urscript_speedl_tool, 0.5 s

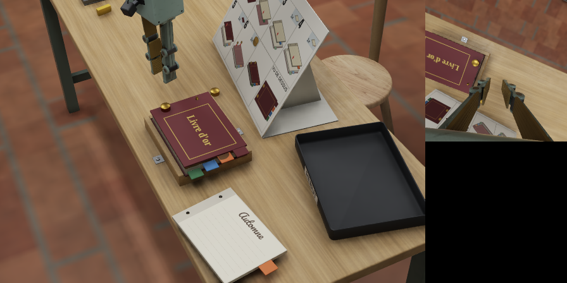R -170 1019 1355, 1 100 0, -63 1 78, 36. Camera 1130, -3 68 73, 100 5 0

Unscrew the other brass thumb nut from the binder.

speedl(in_tool([0.087, -0.132, 0.002, 0.00, -0.01, 0.96]), a=5)
rq_move(202)
